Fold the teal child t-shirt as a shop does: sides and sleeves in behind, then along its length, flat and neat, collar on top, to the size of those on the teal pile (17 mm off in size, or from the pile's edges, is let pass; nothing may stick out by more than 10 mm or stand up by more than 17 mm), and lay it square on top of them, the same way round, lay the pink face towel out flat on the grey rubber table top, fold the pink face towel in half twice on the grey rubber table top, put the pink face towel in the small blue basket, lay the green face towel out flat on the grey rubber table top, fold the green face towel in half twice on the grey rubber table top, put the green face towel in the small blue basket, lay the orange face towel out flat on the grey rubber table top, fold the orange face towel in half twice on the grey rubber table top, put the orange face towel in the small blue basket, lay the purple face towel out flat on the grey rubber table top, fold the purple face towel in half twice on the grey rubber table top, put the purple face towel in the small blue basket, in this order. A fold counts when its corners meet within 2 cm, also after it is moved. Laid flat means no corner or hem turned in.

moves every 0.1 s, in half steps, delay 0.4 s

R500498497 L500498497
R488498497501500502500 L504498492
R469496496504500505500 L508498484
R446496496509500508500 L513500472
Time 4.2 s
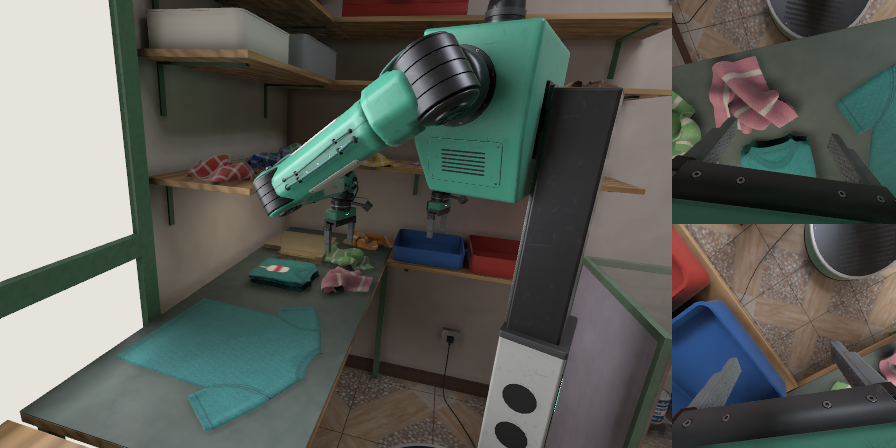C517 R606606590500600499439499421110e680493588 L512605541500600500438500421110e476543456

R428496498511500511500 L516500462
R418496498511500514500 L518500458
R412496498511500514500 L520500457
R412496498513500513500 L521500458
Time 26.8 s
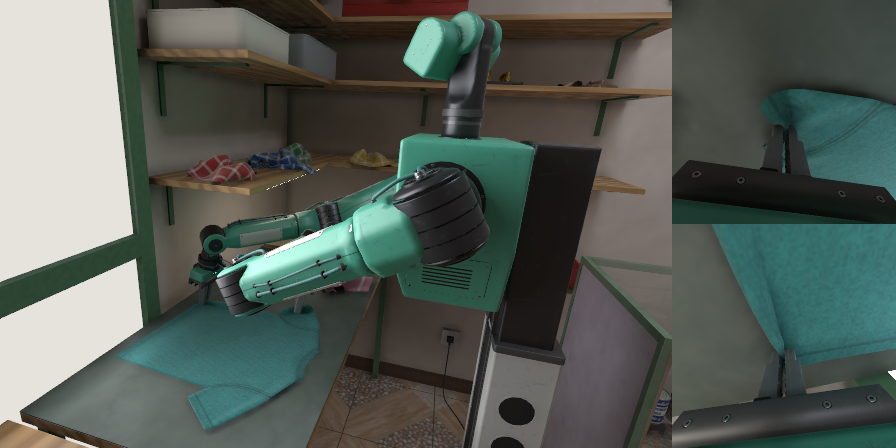C517 R409646511480598505466498406005e506582544 L482643503480598496515499401004e467583418

R495482484512500496500 L488466461514522499500e473490432
R496484482512500496500 L485470458513522497500e476492427
R495486481512500496500 L484472457512520499500e479490428
R494488479512500496500 L486478455512520499500
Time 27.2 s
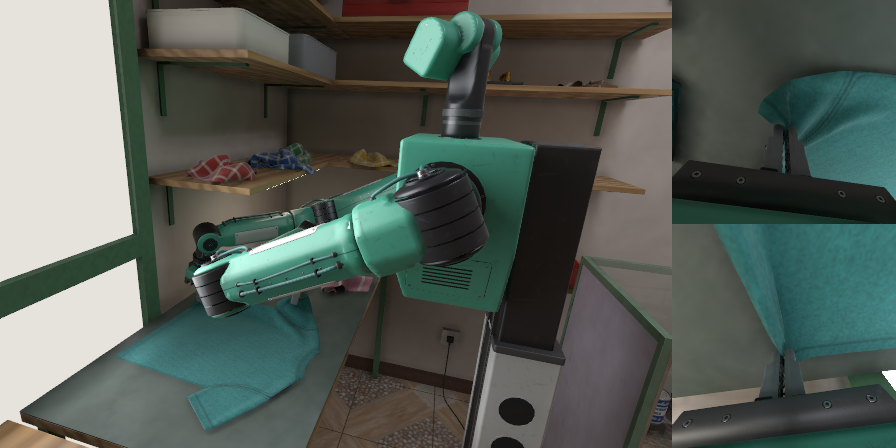C517 R408642509483597514467508406003e502579541 L480633498480598509497509400004e459578408

R495490481510500497500 L486484453510520497500
R497492480510500497500 L483486452510520497500
R494494479510500497500 L483490452512520496500
R494494479510500497500 L485496451512520496500
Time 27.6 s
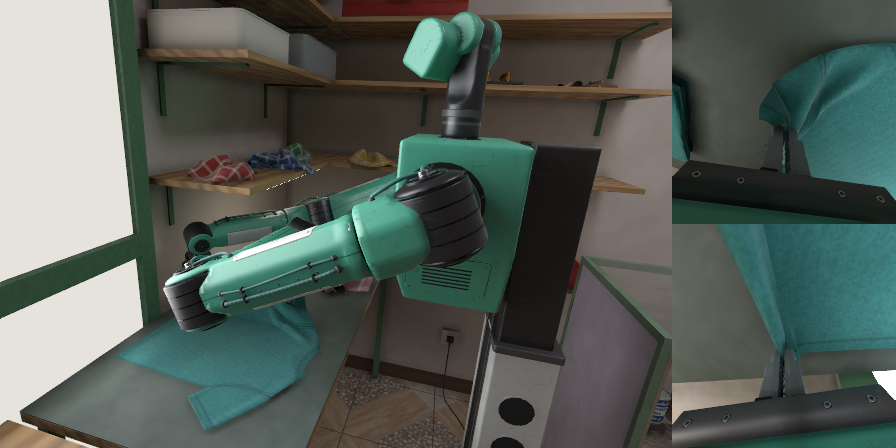C517 R407639505486596523467517407003e498577536 L477627489483596522481519404004e454575392

R496496478510500497500 L483500449509520495500
R497498480512500496500 L483504452509520495500
R495498481511500494500 L484506454511520494500
R495500481509500495500 L486512453511520494500
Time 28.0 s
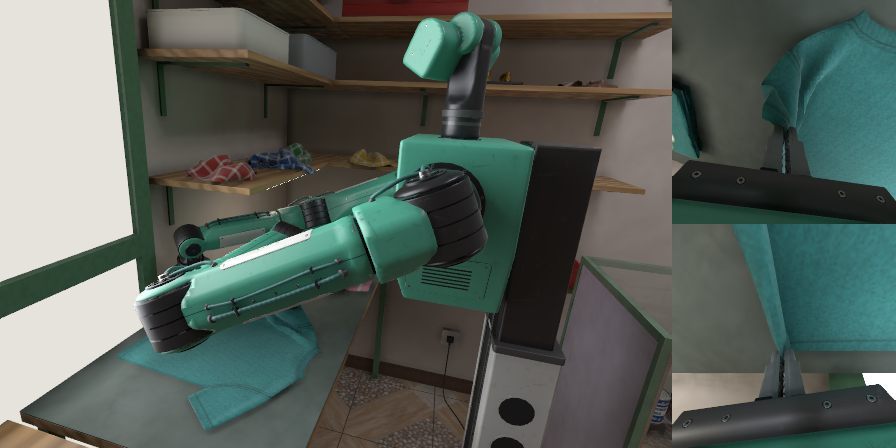C517 R405638500488595530468525409003e494575529 L473624478490594532467528410004e451573375

R495502481510500497500 L486516453512522493500
R496504482513500497500 L486522455511524491500
R498506484513500497500 L486528460509524493500
R497508487512500496500 L490534465509524493500
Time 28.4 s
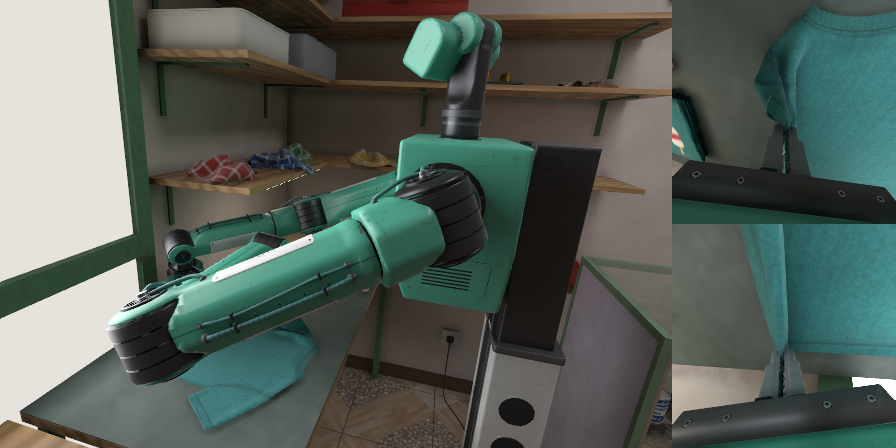C517 R404638497491593537469533411003e491573520 L470625469498592540456535417004e453571357

R499510488512500496500 L491538469510524490500
R500512490512500496500 L494542476511526489500
R501514494512500496500 L496544482510526490500
R503510498510500497500 L500536490508520491500
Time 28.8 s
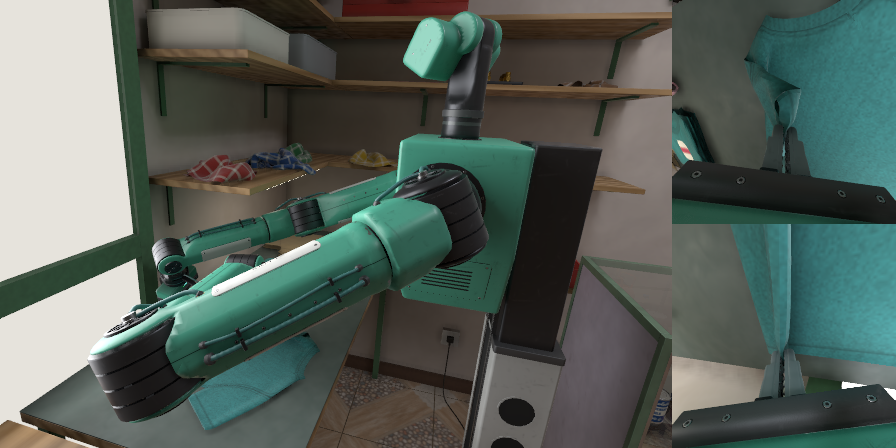C517 R402640492494589546470542415003e488572510 L466631458512587547444545431004e457570342

R504506499509500498500 L500524497506514495500
L503512500
R506498501 L501502502500502500500
hold
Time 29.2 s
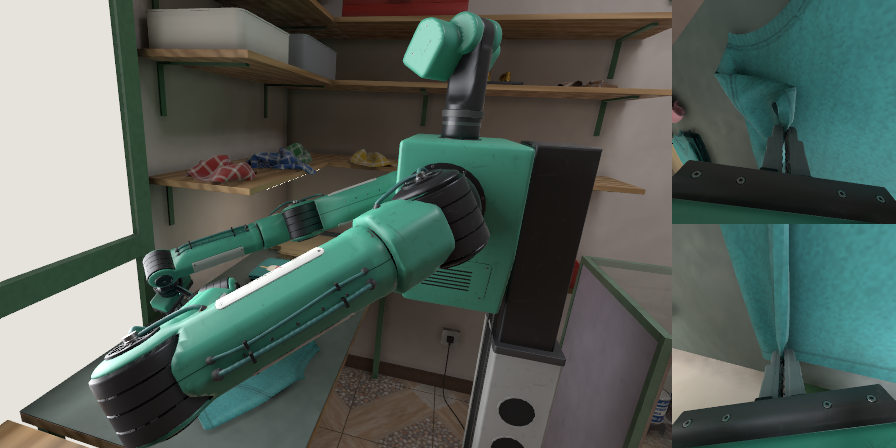C517 R401643490497584554471551419003e486571497 L464640453528582550437555446004e460572337

hold
L503498500
hold
R508496504 L504500502
